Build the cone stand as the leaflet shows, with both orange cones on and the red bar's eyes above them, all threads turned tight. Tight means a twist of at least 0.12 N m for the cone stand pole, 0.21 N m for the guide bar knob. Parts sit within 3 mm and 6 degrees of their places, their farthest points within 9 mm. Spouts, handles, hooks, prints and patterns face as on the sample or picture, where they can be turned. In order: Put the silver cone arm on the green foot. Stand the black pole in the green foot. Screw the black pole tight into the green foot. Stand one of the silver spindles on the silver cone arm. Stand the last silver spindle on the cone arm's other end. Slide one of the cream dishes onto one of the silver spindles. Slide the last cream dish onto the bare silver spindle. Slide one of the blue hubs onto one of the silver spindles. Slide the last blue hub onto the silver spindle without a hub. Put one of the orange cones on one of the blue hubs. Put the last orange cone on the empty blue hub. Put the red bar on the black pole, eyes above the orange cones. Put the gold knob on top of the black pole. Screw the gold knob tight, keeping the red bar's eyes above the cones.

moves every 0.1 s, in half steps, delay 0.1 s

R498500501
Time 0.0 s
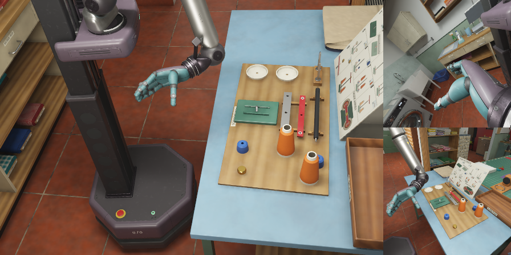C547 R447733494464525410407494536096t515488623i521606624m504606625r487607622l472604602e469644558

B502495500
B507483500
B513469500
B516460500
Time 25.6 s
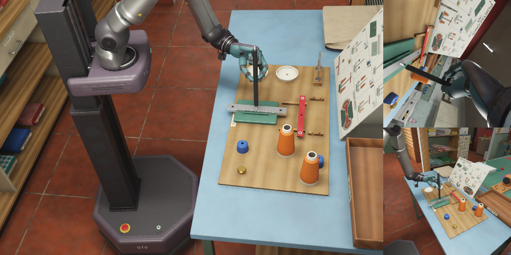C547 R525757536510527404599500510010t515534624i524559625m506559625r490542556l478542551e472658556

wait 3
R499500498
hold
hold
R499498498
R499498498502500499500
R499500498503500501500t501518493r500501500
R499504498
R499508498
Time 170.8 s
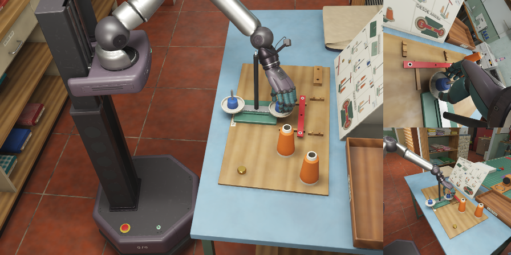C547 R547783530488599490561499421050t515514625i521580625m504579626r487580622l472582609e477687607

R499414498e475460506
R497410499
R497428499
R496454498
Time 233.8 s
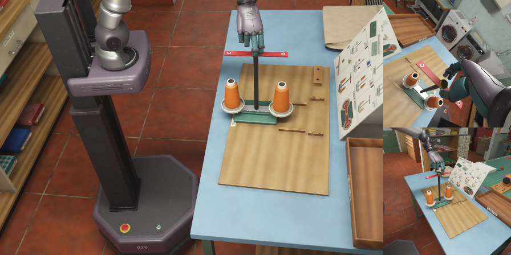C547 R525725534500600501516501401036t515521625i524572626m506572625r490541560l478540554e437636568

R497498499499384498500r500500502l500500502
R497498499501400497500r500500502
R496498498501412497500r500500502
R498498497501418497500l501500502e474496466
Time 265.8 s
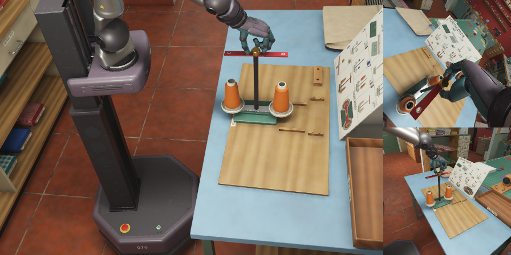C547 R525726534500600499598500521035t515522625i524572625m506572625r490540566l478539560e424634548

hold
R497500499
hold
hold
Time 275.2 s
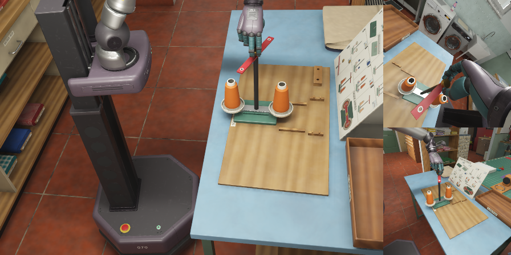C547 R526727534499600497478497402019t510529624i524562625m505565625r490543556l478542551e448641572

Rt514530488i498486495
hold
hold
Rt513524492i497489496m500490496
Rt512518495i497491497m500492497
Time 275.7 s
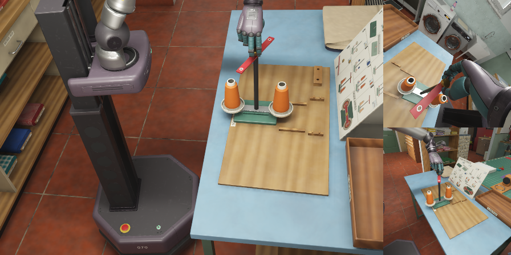C547 R526727534499600497478497402019t511529624i525562625m505564625r490543556l478542551e448641572

R495498496t511514496i497493497m501494497
Rt509512497i497494498m501495498
Rt508510498i498495499m500496499
Rt507509498i498496499l501499501
Rt506508499m500497499r500500501
Rt506507499m500498499r500499502l501499502
Rt505507499i499496499m500499499r500499503l501499502
Rr500499503l500499502
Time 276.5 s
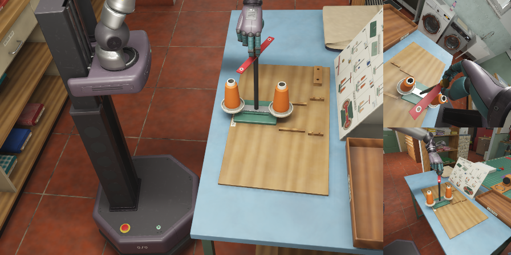C547 R525727534499600497478496403022t513527625i524564626m506564625r490543557l478541552e448641572

Rt505507499l500499502
Rm500499500r500499502
Rt504506499l501500501
Ri499497499l501500501
R497500495r500500501
Rl500500501
hold
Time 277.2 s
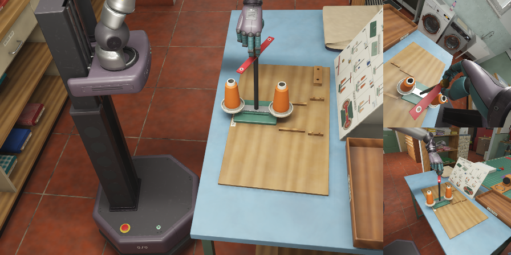C547 R525727534499600497477496403023t512527625i524564626m506564625r490541561l479540555e448641572

hold
R498496497t502503500i500498500m501500500
R498494497t500501500i500501500m500501500
R498488497t500498500i500502500m500502500
R498484497t500496500i500505500m499505500
R501484497504494500500t501491499i500510500m500510500r500500501l500500501
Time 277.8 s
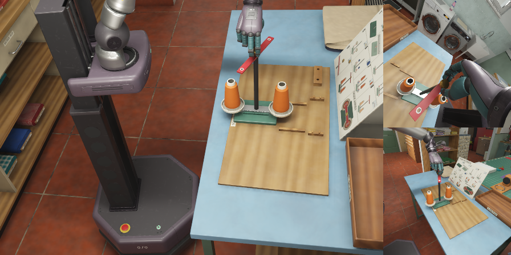C547 R525726534499600496477496403025t512525625i524565626m506565625r490541562l478540556e448641572

R504486495506484499500t502480499i500521500m500521500r500500502l500500502
R503492498506462499500t502476499i500525500m501525500l501499502
R502496499504436500500t501482500r500500502l501499502
R498498501503408501500t501492500r500500502
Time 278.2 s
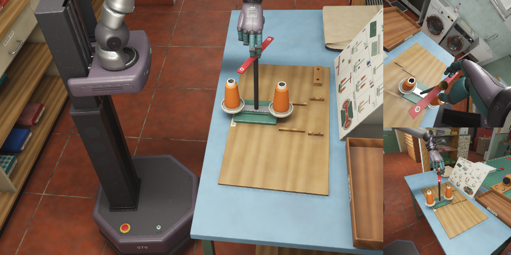C547 R526724533500600499490499401071t514504625i524589626m506589626r490541563l478539558e443638570

R497498502502388499500l500500501
R495498503500378500500l500500501
R495498503499378498500r500499501
R495498503499388498500
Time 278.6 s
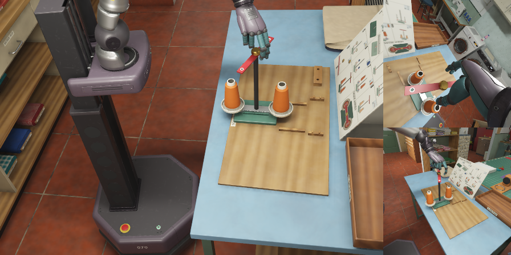C547 R526724534499600501543501410080t515499625i524594626m506594625r490541565l479539559e432634566

R495498503501404497500
R496498500501414497500e466494467
R496498498501422497500
R496496498499424498500e486500459
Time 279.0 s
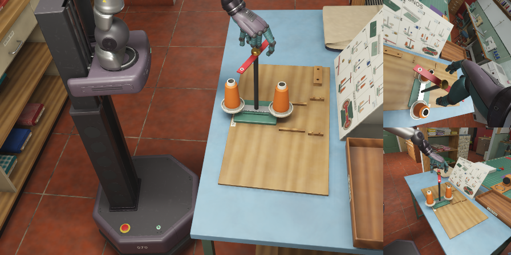C547 R526724535499600501586501450080t515499625i524594626m507594625r490540566l479539559e423632561

R496496498499426498500
R496496498499426498500
R496498498501420497500
R497498499501410497500
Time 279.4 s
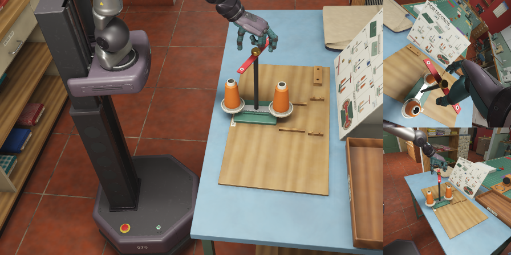C547 R525724535499600500600501490080t515499625i524594626m507594625r490540566l479539559e422632554

R497498499502400499500
R496496498502388499500
R493498497502376499500
R493502497502370499500
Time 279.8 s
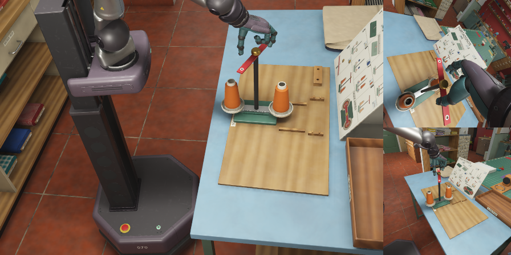C547 R525724535499600499590501544080t515499625i524594626m507594625r490540566l479539559e426635544

R494506494502370499500
R494512494502382499500
R494516494500398500500
R496518498500424500500
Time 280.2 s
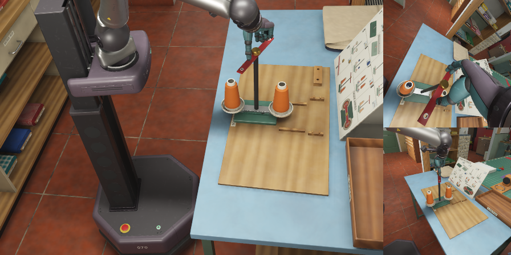C547 R525725534501600500537500593080t515499625i524594626m507594625r490540566l479539559e437643528

R496518498500450500500
R497518499501474502500
R497518499
R498514501498500501500
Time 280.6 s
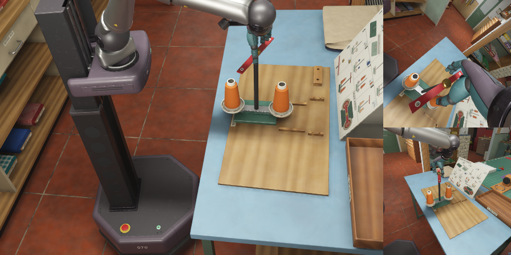C547 R524728533501600500502500600080t515499625i524594626m507594625r490540566l479539559e445650522

R498512501498506501500
hold
hold
hold
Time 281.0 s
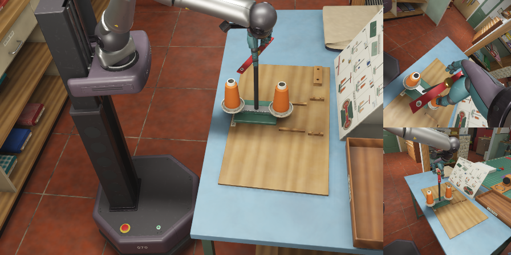C547 R524730533500600500503500600080t515499625i524594626m507594625r490540566l479539559e445650522

hold
hold
R497498502
R496498505
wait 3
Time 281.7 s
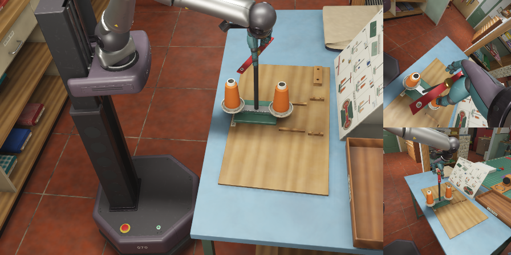C547 R524730534500600500504500600080t515499625i524594626m507594625r490540566l479539559e445650522

R498498501500502500500
R498498501502508499500
R498498501502514499500
R497498502502518499500
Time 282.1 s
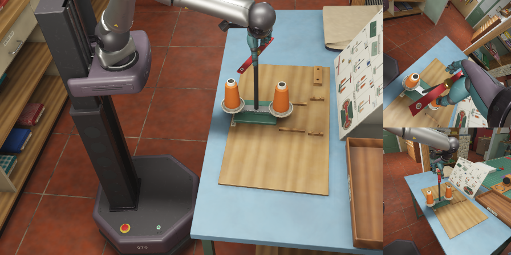C547 R524730534500600500506500600080t515499625i524594626m507594625r490540566l479539559e445650522

R497498502499520498500
R499498503499522498500
R498498501500522500500
R498498501500522500500
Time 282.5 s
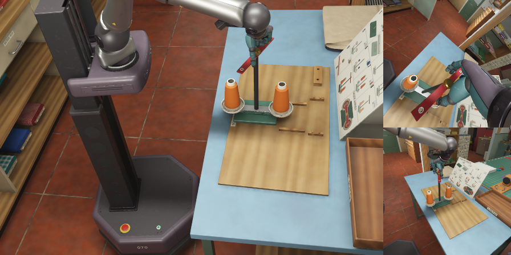C547 R524730534501600500518500598080t514499625i524594626m507594625r490540566l479539559e442648523

R497498502500520500500i500501500m500499500
R497498502500520500500t502502500i500500499r500500499l500500499
R497498502500518500500m499498500r500501498l500501498
R498498501500514500500
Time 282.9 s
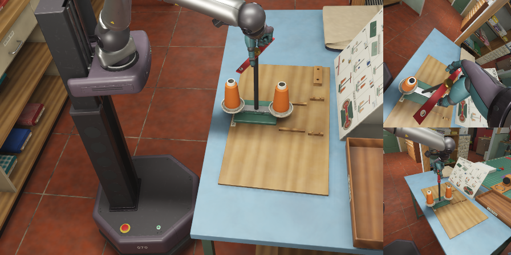C547 R524730534500600500530500595081t511498624i524594625m507594625r490540565l478539559e440646525

R498498501500496500500t504504501i500499501r500501498
hold
hold
Ri500499500r500500499l501500499
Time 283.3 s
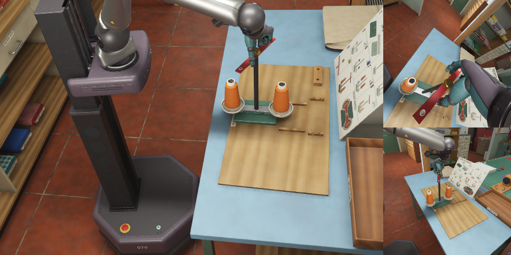C547 R524730534500600500528500596080t512499624i524593626m507594625r490541563l478540557e440646525

hold
R497500502500504500500
R497500502500508500500
R497498502500512500500
R497498502499516498500
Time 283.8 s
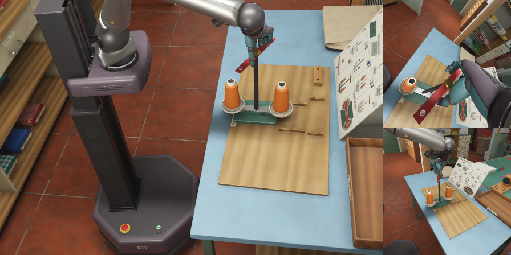C547 R524730534500600500530500595079t511499624i524592626m507594625r490541562l479540557e440646525

R498498501499516498500
R498500501500518500500
R498498501500516500500
hold
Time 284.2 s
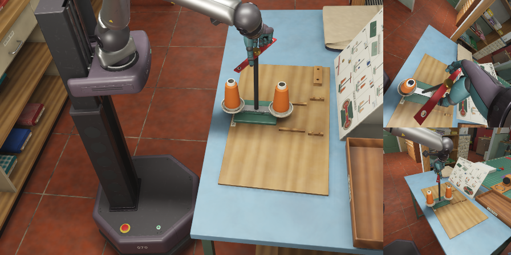C547 R524730535500600500538500593079t510499624i524592626m507594625r490541562l479540557e438645526

hold
hold
R497500499500492500500m499497500
R497498499500480500500
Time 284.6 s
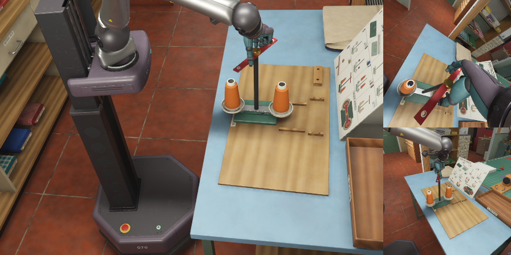C547 R524730534500600500539500592079t510499624i524592626m508594625r490541562l479540557e438644527

R497496499498466501500
R497492499500458500500
R497486499500460500500
R497478499500470500500
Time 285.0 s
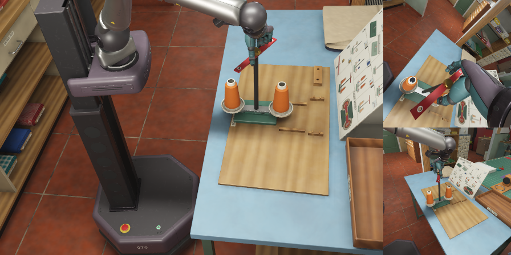C547 R524729534500600500522500598076t514502625i524592626m507592625r490541562l479540557e441646525

R502474499500488500500
R503476501500502500500t501504499i500495499m500493500r500499504l500499503
R503484501t501509499i500490499m500488500
Rt500509500i500489500m500488500
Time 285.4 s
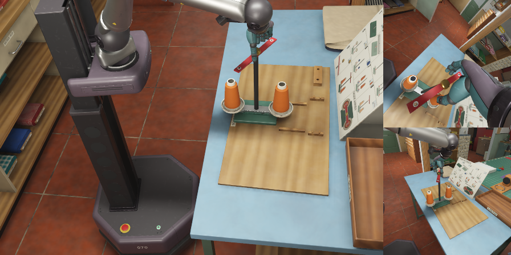C547 R525726534500600500515500599069t515505625i524589625m507588625r490540564l479539558e443648524

R498496501500502500500t500511500i500487500m500488500
R497498499t500511500i500488500m500495500
Rt500510500i500495500m500495500
Rt500503500i500496500m500496500
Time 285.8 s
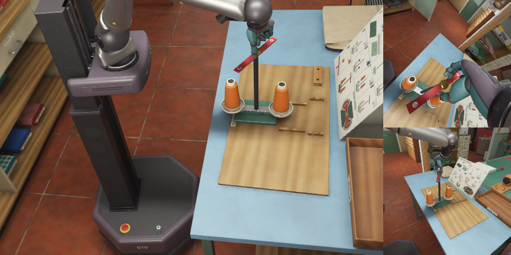C547 R525725534500600500516500599043t515518624i524574625m507576625r490540566l479539560e442647524

R498498501500512500500t500503500
R500496500500536500500t500501500m500499500r500500499l500500499
R500496500500562500500t500502500m500499500r500501500l500501500
R498496501500584500500t500501500l501500500
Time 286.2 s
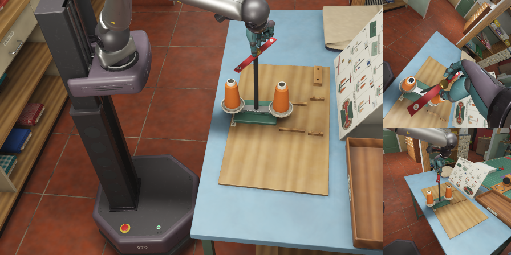C547 R525725534500600500527500596036t515521624i524572625m507572625r490540566l479539559e441646525

R498498501500598500500l500500501
R497500499500606500500
R497500499499604498500r500499500
R497502499499598498500
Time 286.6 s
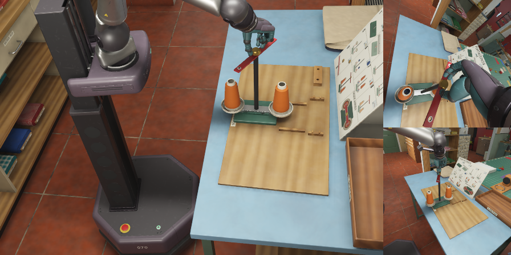C547 R525725534499600500574501567035t515522624i524572625m507571625r490541566l478539560e432639535

R497502499499584498500
R497504499499566498500
R497504499499548498500
R497502499499530498500
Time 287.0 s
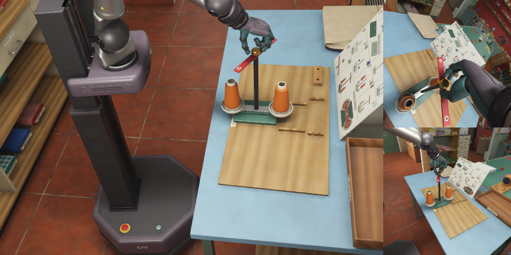C547 R525726534500600500596500526035t515522624i524572625m507571625r490540566l478539560e425634546

hold
R497500499500506500500
hold
hold
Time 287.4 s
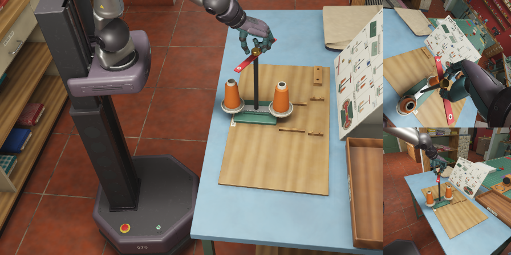C547 R525726534500600500599500516035t515522624i524572625m507571625r490540566l478539560e424633549

hold
Rt500505500i500496500m500495500
hold
R500500500t500505500i500496500m500495500
Rt500505500i500496500m500495500
Rt500505500i500496500m500495500
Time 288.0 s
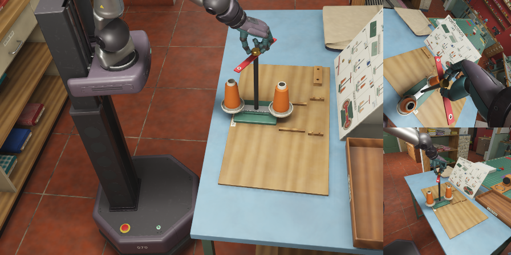C547 R525726534500600500599500517026t515526624i524568625m507567625r490540566l478539560e424634549

Rt500499500i500496500m499500500
Rt500499499i500495500m500501499
Rt500511497i499496499m500494498r500500499l501500499
Rt502523493i499492497m500489496r500500497l501500497
Rt502521494i499494497m499490497
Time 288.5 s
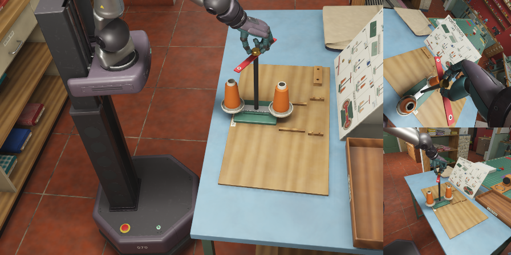C547 R526726534500600500599500517023t515527624i524564626m506565625r490540566l479539560e424634549

R497498499i499493497r500500497l501500497
Rt502521494i498492498m499490497r500500497l501500497
Rm500490496r500500497
Rr500500497l500500498
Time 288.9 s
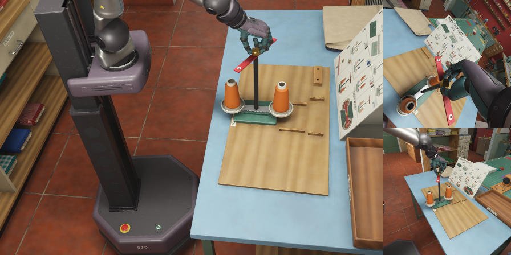C547 R525726534500600500599500517021t515529624i524564625m506564625r490540562l479539556e424634549

Rt502521493i499491497m500489495r500500497l500500498
Rt501520494m500490496l500500498
Rr500501498l500501498
R500498500500492500500
R500498500500482500500
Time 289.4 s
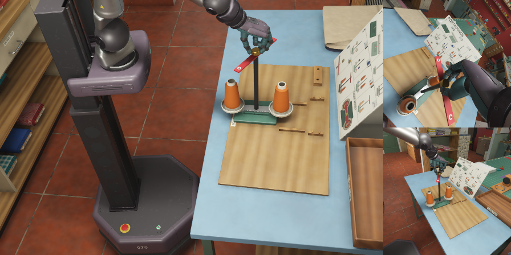C547 R525726534500600500599500517020t515529624i524564625m506564625r491540558l479539553e424634549

R499498498502468499500r499501499l500501499
R497498499502456499500t501522493m500490496
R498498501502446499500t500525491i498490497m500488495r499501499l500501499
R498498501500442500500t500527490i498488496m500487494r500501499l500501499
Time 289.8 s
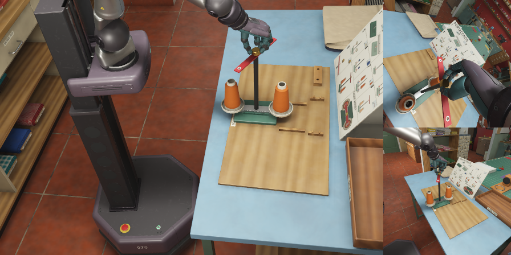C547 R525726534500600500594500535020t517529625i524564625m506564625r490541557l479541552e426635544

R498500501500442500500t500528489m499486494
R498498501500442500500r500502499
R498498501502450499500t500525491i499489497m499488495
R498498501502462499500t500528489i498488496m500487494
